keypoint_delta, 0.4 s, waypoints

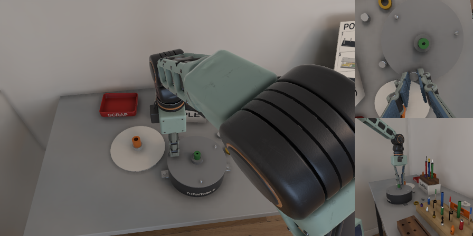R -21 605 415, 1 100 1, 10 1 -99, 19. Base. Camera 695, -1 76 65, 100 2 0

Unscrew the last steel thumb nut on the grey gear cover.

R501500500472500477524500522 B500500500
